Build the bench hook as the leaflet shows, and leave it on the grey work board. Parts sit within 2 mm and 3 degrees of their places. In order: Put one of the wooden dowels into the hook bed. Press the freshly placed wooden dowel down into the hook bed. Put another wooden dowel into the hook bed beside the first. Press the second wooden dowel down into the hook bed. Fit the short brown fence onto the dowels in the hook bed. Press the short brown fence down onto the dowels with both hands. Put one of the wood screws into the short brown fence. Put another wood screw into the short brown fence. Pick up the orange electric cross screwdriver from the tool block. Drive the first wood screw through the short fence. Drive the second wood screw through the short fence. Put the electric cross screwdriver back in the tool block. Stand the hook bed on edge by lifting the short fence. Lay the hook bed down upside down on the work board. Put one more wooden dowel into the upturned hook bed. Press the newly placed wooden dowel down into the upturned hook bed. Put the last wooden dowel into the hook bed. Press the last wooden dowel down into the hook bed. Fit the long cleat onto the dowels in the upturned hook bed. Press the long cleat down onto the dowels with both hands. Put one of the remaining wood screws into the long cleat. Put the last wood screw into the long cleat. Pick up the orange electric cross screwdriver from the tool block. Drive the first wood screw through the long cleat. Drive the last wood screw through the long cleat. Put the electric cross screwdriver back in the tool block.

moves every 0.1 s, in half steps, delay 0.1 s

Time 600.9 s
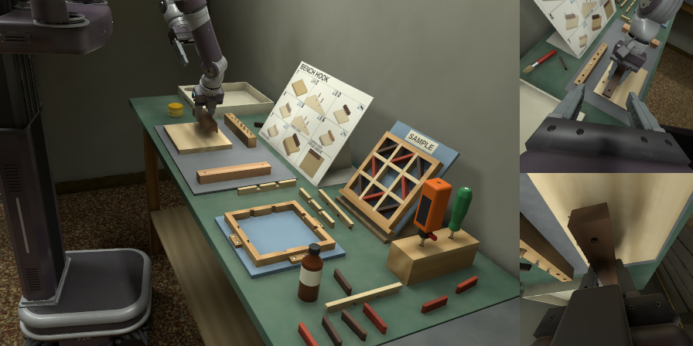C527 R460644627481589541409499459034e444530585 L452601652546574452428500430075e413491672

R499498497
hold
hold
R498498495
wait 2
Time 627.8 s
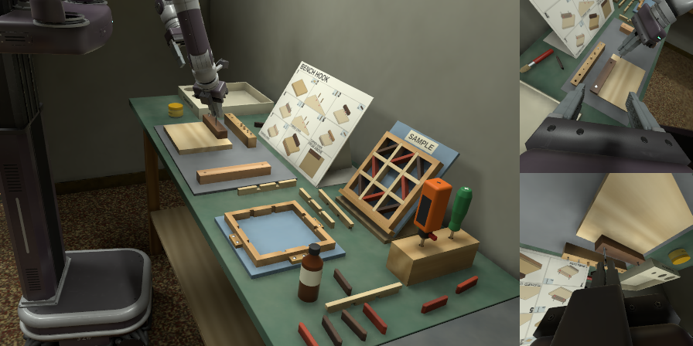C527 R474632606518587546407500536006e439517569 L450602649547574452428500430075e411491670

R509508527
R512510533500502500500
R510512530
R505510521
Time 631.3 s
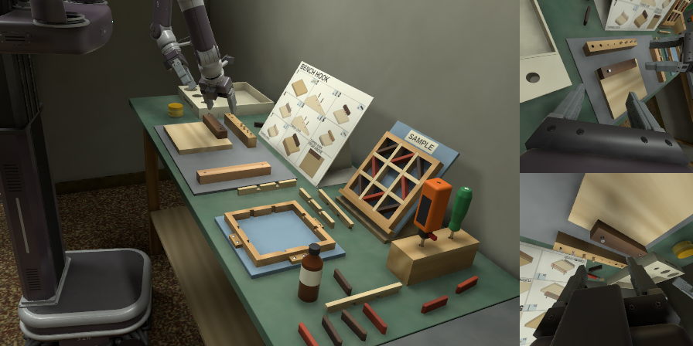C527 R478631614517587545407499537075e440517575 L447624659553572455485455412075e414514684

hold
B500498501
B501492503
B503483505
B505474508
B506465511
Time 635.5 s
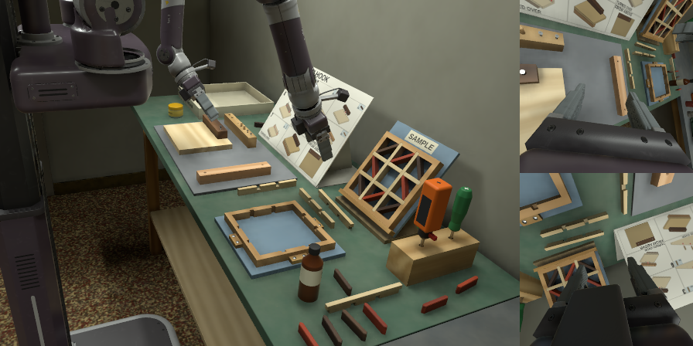C527 R550619517536588531475477594075e498508483 L476624580562572468506455411075e438514596

R547450316535666530500
R520452325541664529500
R499450344545660528500
R484454368546650526500
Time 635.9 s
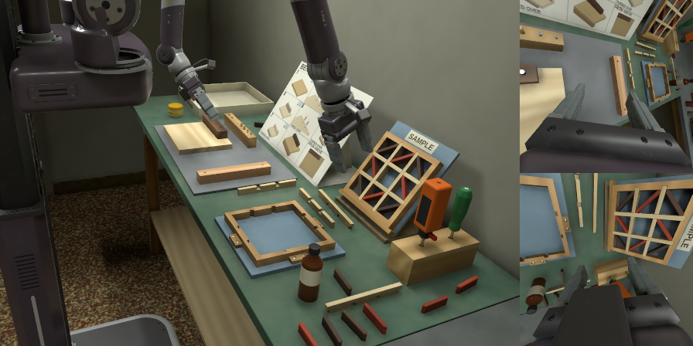C527 R562609478538592507583463542075e505494467 L475624579562572468506455411075e438514596

R480454394546636521500
R476456417544620516500
R477462438538600514500
R482470456531578510500
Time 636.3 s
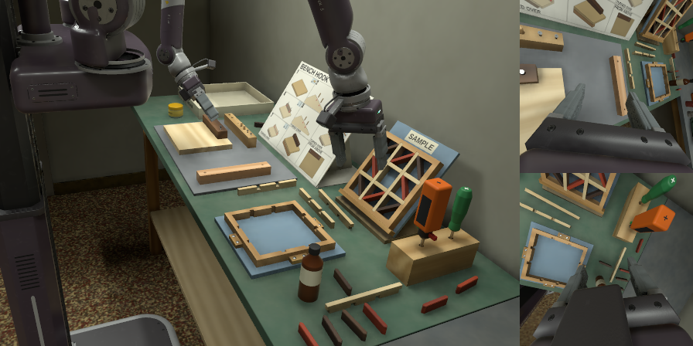C527 R558599455527596506576482438075e503485452 L476624579562572468506455411075e438514596

R489478472523554507500
R495486485513530503500
hold
hold
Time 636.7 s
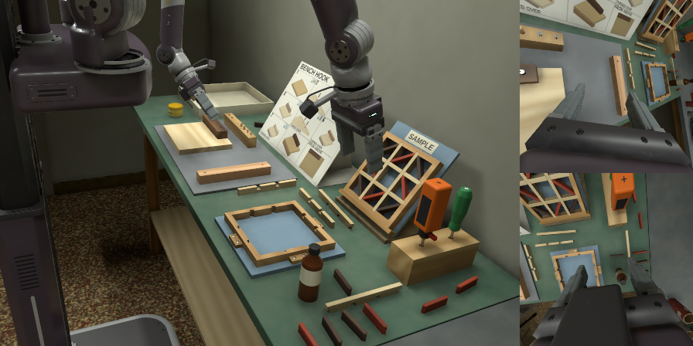C527 R556594448526596512542500409075e500482446 L476624579562572469506456411075e438514596

hold
hold
R497498500
R496498502
hold
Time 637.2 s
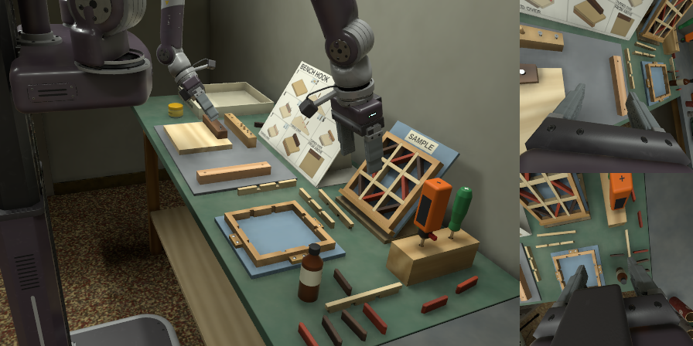C527 R556594448526596511542500409075e500482446 L476624579562572469506456411075e438514596

hold
hold
R517500499503500497503
R538502498504500493500
R565506495506500487500
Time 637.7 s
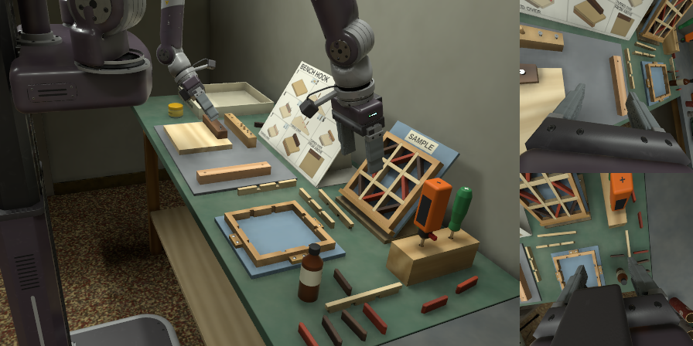C527 R557594448526596512542500409078e500482446 L475624579562572469506456411075e438514596

R587510493507500482500
R597510494508500481500
R595508494510500479500
R574504497507500482500
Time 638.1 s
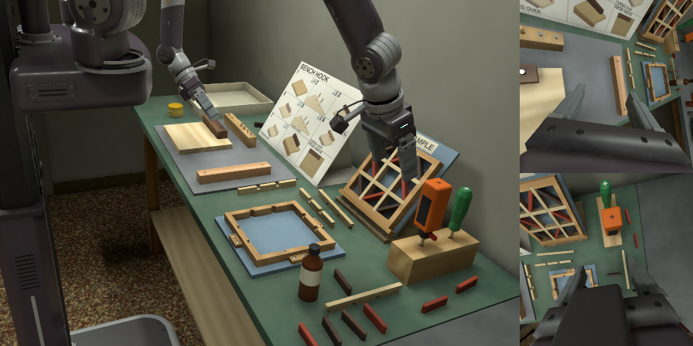C527 R575597447536592517542500409078e507492444 L476624579562572469506456411075e438514596

R547500498503500487500
R523498498
R506496500501502496500
hold
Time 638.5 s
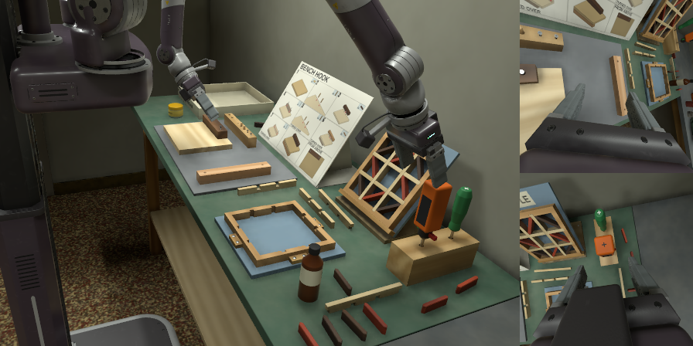C527 R587598447544588520542499409078e510500443 L476624579562572469506456411075e438514596

hold
hold
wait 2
R505506504500500500497
R512516508
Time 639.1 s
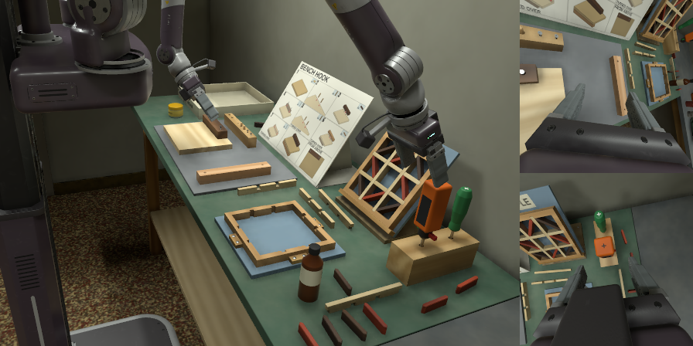C527 R587598447545587520542499409078e510500443 L476624579562572469506456411075e438514596

R524532512
R533544517
R537558518
R535564517
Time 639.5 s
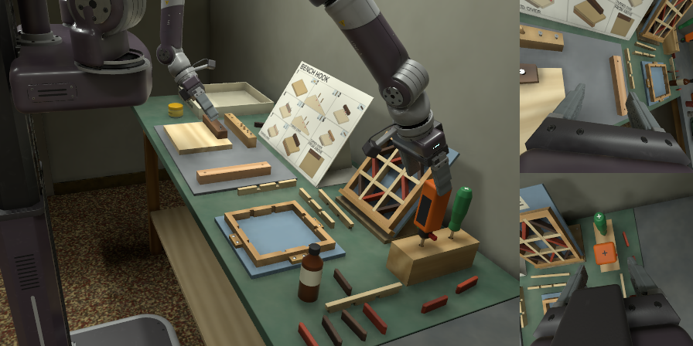C527 R592605450545587520542500409075e514509444 L476624579562572469506456411075e438514596

R532562514
R528556513501500498500
R518538510
R510520506
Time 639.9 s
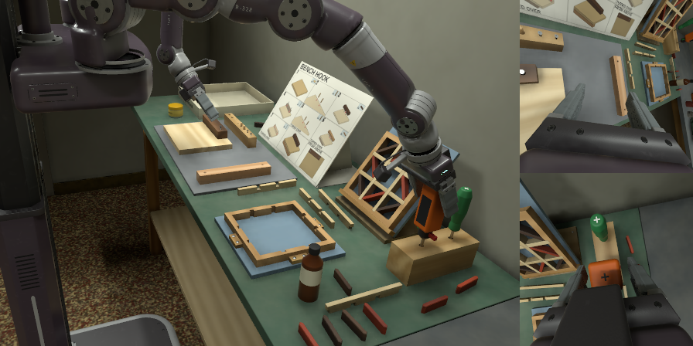C527 R600619453544587520542500409075e517528446 L476624579562572469506456411075e438514596

R504508501
hold
hold
R497496500500500500460
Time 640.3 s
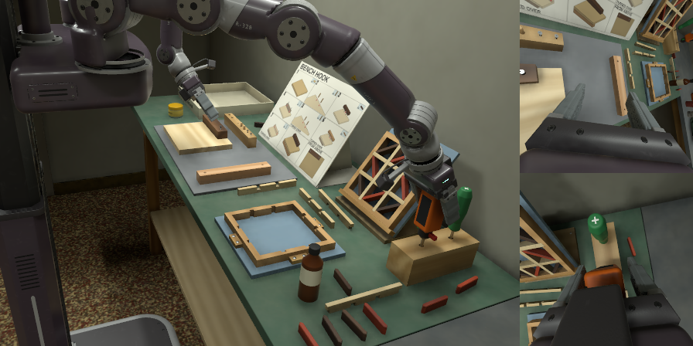C527 R601622454545587521542500409075e517533447 L476624579562572469506456411075e438514596

R497496500500500500460
R497498500500500500460
R497498500498500499490
R497498500498500499490
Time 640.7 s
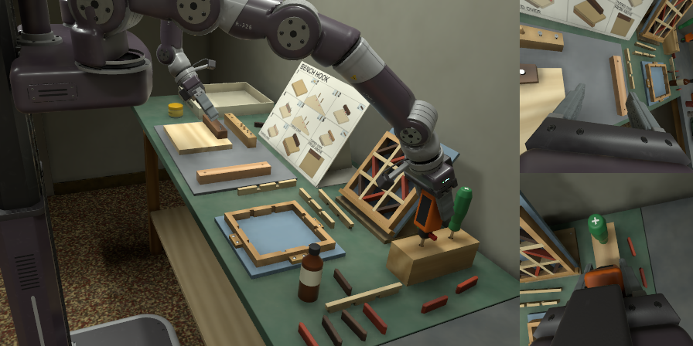C527 R601622454544587521542500409046e517533447 L476624579562572469506456411075e438514596

R497498500500500500490
hold
hold
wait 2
R498484499
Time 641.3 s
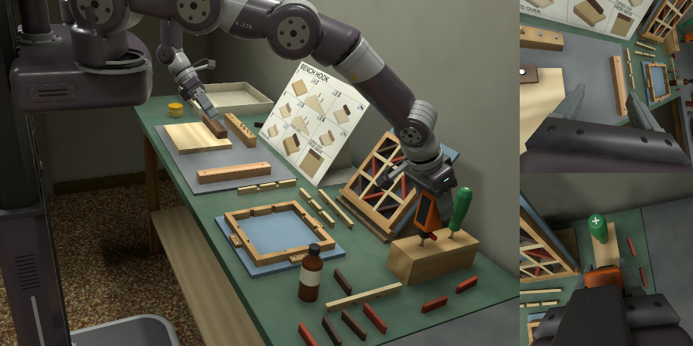C527 R601622454544587520542500409046e517533447 L476624579562572469506456411075e438514596

R498468499
R497444500
R494426500
R494418500
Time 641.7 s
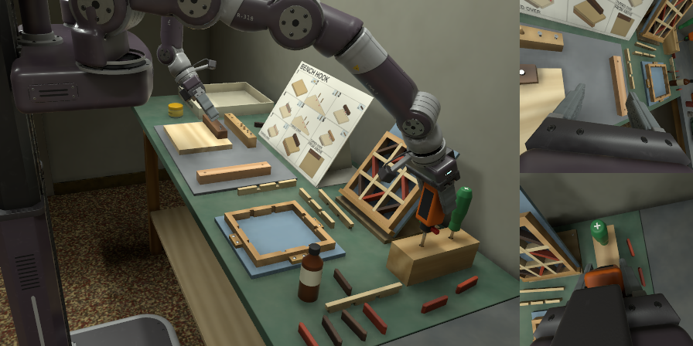C527 R602616454544587520542500409046e517527447 L476624579562572469506456411075e438514596

R490420499
R469434500498500506500
R448448503497498510500
R426466513495494512500
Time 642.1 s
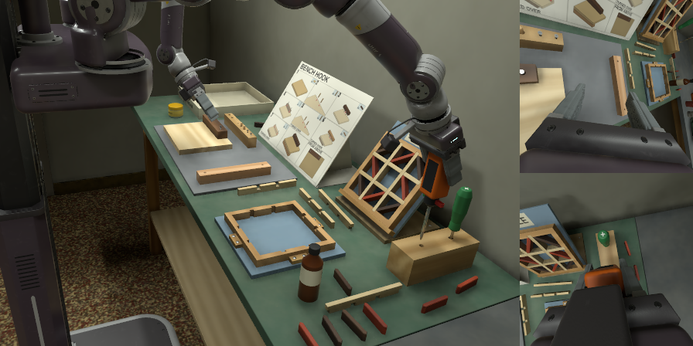C527 R599601453543588519542500409046e515511447 L476624579562572469506456411075e438514596

R411480527494490513500
R413488549494482510500
R423492568495474506500
R428496581499470504500
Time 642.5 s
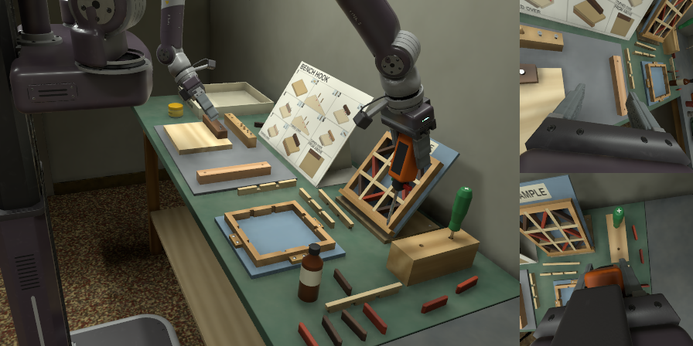C527 R582596459535592519549499413046e510496451 L476624579562572469506456411075e438514596

R430496585500470503500
R431496583499468502500
R430496585499468502500
R430494585500468503500
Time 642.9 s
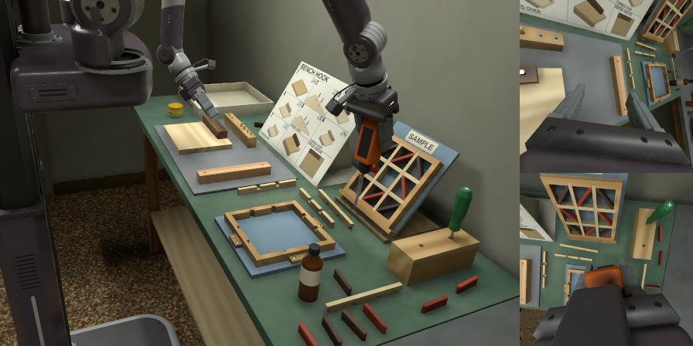C527 R567596477529593524567499426046e504489459 L476624579562572469506456411075e438514596

R430494585500468503500
R430496585499468502500
R430496582499468502500
R430494582500468503500
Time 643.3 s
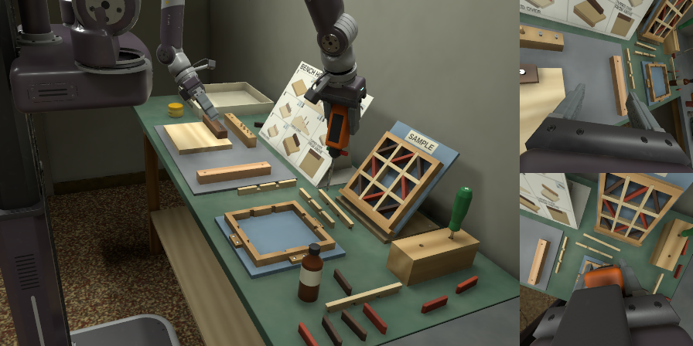C527 R553595496521593529583499444046e499485469 L476624579562572469506456411075e438514596

R431494583502466501500
R431496583500466500500
R430496582499468502500
R430494582500468503500
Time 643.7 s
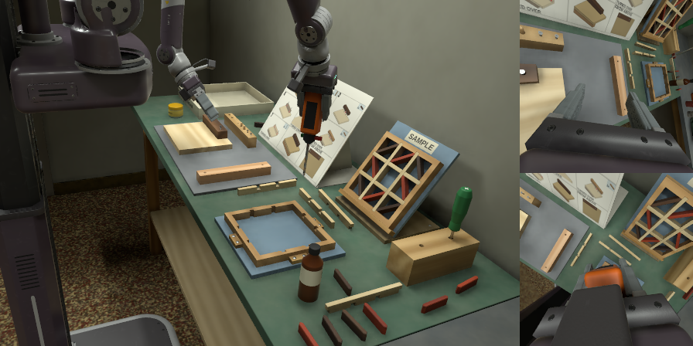C527 R538595514513594533594499466046e493484478 L476624580562572469506456411075e438514596

R430494582500468503500
R431494581499468502500
R431494581499468502500
R432494579502468501500
